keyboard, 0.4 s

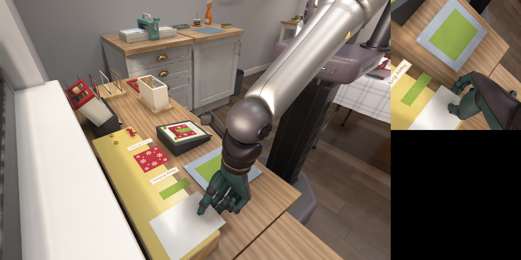R 29 422 257, -57 70 -43, 56 71 42, 28, tips 15 24 124, 24 68 125, 6 67 126, -10 40 66, -22 39 60. Base. Camera 486, 0 60 80, 100 0 0

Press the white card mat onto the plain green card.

> r3 x3 thumb 0 1 0
